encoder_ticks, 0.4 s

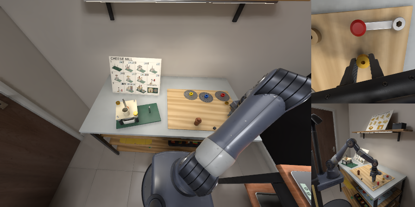R joints 46 50 75 0 56 -147, 418 -377 35, -1 0 -100, -98 -19 1, 27. Torso joints 521. Base. Camera 17 154 680, 62 2 -78, 3 -100 0
2576,2615,2897,2044,2681,372,27,521,0,0,2048

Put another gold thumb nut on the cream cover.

2576,2590,2889,2044,2715,372,0,521,0,0,2048
